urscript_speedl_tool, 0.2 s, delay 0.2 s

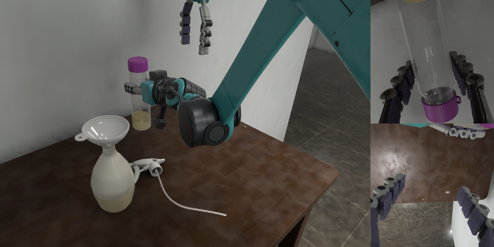R 30 212 738, 0 100 0, -47 0 88, 84. L -118 332 741, -50 27 82, -85 0 -52, 52. Camera 524, 2 52 85, 100 -3 0

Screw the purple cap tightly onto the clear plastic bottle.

speedl(in_tool([0.000, 0.002, -0.001, 0.00, 0.00, 0.00]), a=5) # right
rq_move(70) # right
speedl(in_tool([0.085, 0.023, 0.063, 0.00, 0.00, 0.00]), a=5) # left
rq_move(159) # left
